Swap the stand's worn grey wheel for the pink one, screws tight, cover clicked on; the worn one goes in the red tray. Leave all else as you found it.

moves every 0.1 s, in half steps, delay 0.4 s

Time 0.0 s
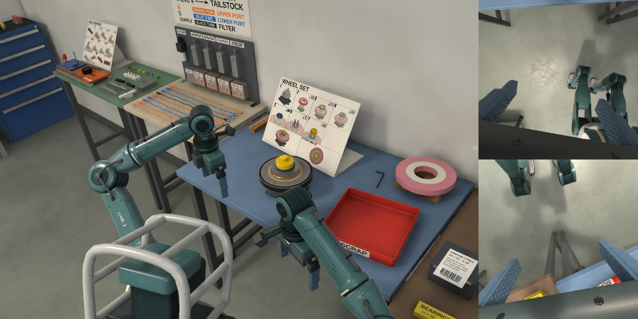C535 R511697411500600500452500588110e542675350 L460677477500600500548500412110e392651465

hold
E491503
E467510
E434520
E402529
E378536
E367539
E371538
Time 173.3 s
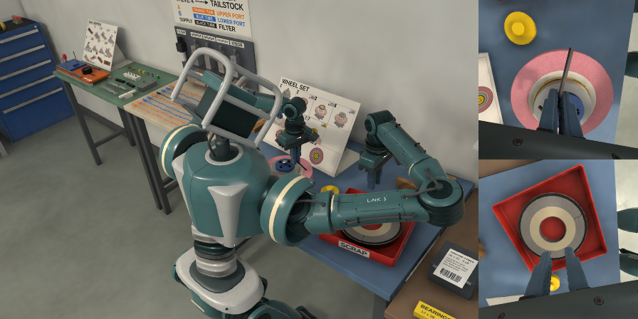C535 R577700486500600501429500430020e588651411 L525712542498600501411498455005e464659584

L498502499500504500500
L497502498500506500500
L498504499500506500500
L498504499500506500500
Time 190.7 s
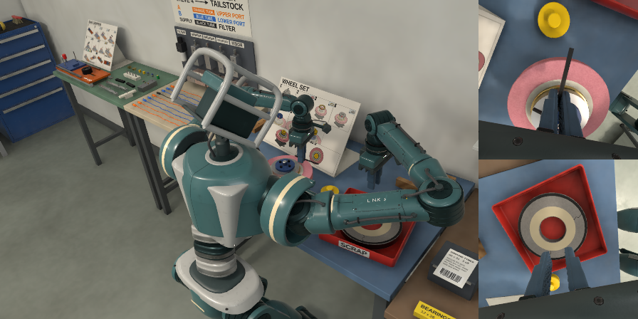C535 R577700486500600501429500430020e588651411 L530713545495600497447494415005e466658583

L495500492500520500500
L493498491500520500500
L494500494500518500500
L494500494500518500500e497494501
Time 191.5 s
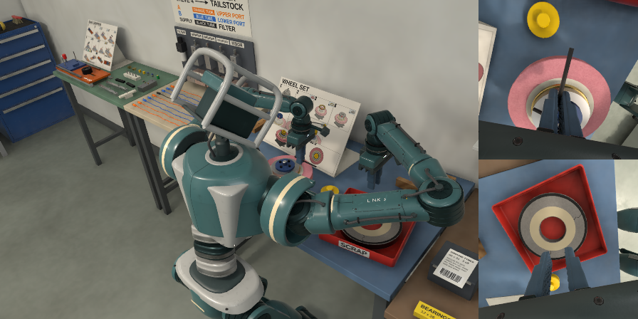C535 R577700486500600501429500430020e588651411 L529714544494600498433494426005e467659583

L496500495500512500500
L498500499
hold
L500500500500500500500
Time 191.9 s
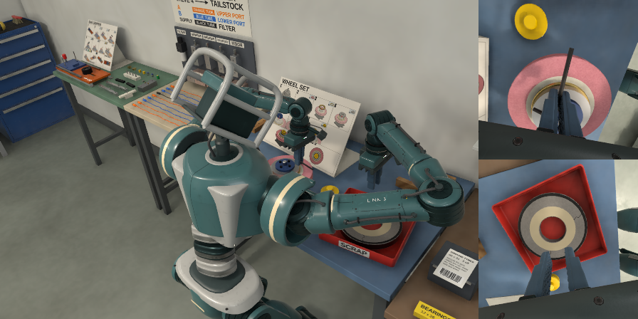C535 R577700486500600501429500430020e588651411 L527714542494600499421495439005e466659583

L498500499500502500500
L495500497500514500500
L491500495500526500500
L488500493500530500500
L487500494500530500500
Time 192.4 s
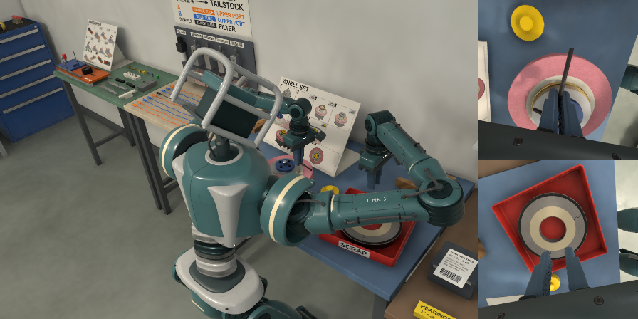C535 R577700486500600501429500430020e588651411 L527714542494600499420495441005e466659583

L492500498500518500500
hold
hold
L495500497500514500500
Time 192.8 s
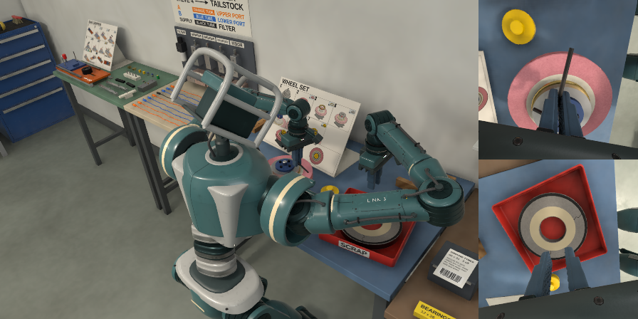C535 R577700486500600501429500430020e588651411 L525714541494600500411494454005e466659583

L489500496500528500500e495494501
L486500496500532500500
L486500496500528500500
L491500499500518500500
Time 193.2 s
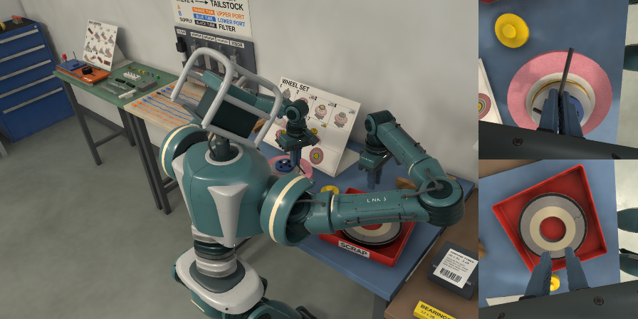C535 R577700486500600501429500430020e588651411 L524714540494600501408494462005e466659584

hold
hold
hold
L494500499498512499500
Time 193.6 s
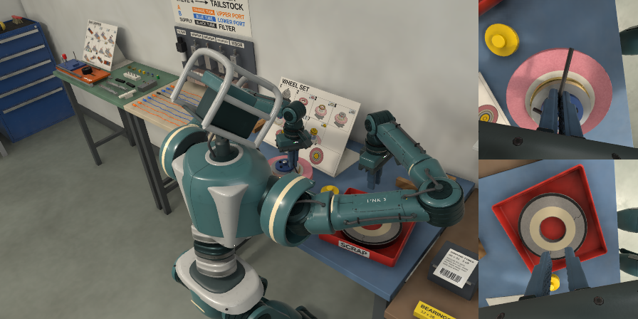C535 R577700486500600501429500430020e588651411 L521714539494600502402494483005e464659584

L488500497498526499500
L486500501500532500500
L486500501500530500500
L491500499500518500500
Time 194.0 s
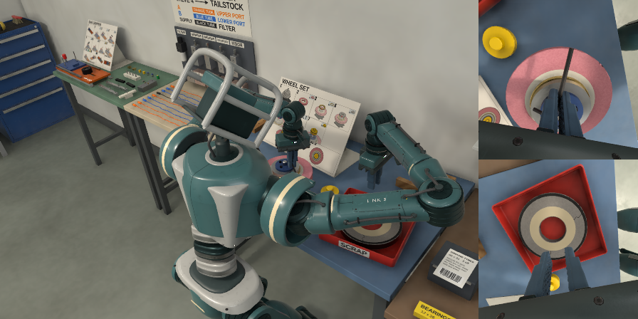C535 R577700486500600501429500430020e588651411 L521714540494600503401494486005e464659584

hold
hold
L495500501500514500500
L487500502500528500500
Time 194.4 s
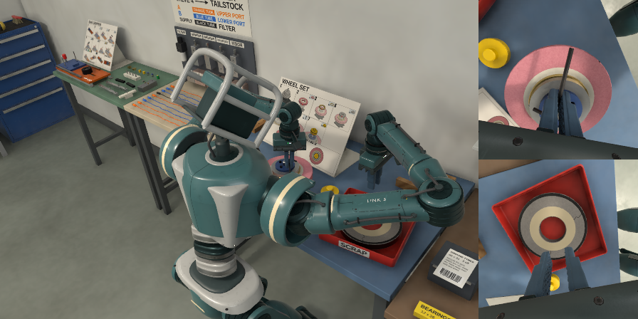C535 R577700486500600501429500430020e588651411 L518714539495600503400495507005e462660585

L486500503500530500500
L488500504500528500500e489494503
L492500502500518500500
hold
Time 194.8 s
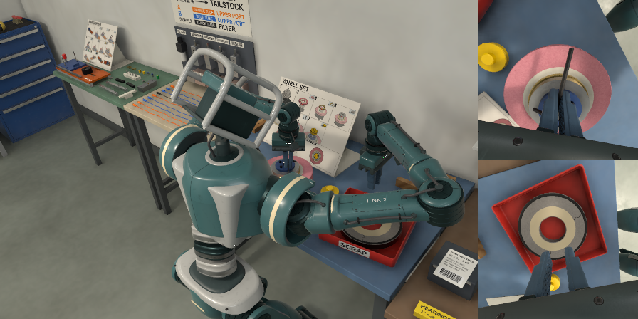C535 R577700486500600501429500430020e588651411 L517714540495600504402494517005e461660586

hold
hold
L493500503500514500500
L490500505500528500500
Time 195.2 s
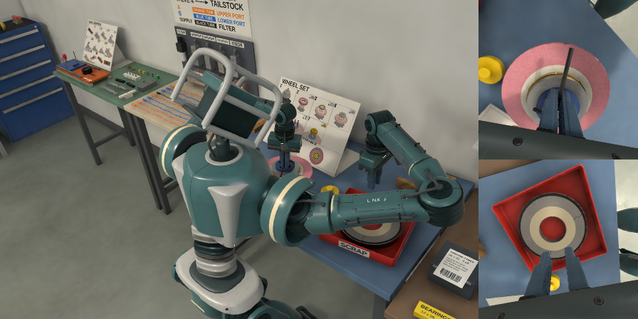C535 R577700486500600501429500430020e588651411 L515714540496600505406494534005e459659586

L487500506500532500500
L487500506500528500500
L492500505500518500500
hold
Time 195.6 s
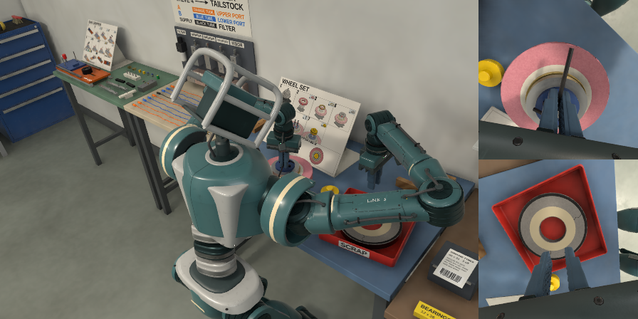C535 R577700486500600501429500430020e588651411 L514714541496600506410494543005e458660587

hold
L496500502500512500500
L491500507498526499500
L489500510498532499500
